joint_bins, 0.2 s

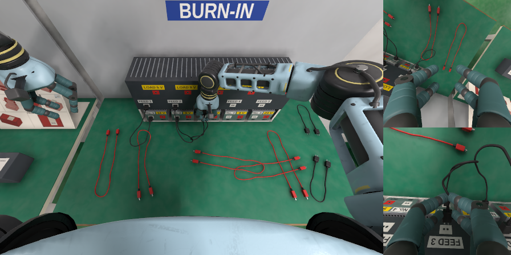R joints 91 20 -107 82 91 -71 -32, 519 -60 142, 6 1 -100, -7 100 0, 0, tips 18 -2 130, 19 7 130, -19 14 130, -19 -13 130. L joints 119 81 -98 116 103 -106 -28, 388 348 349, 0 0 -100, -42 91 -1, 29, tips 19 23 131, 19 -23 131, -19 -23 131, -19 23 131. Torso joints 761. Base. Head 0 57. Camera 124 1 649, 55 0 -84, 0 -100 0

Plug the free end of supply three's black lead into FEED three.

127 125 129 121 129 127 123 0 128 128 128 128 128 128 128 128 128 128 128 128 128 128 128 128 128 128 128 67 128 128 128 128 128 128 128 128 128 128 128 128 128 128 128 128 128 128
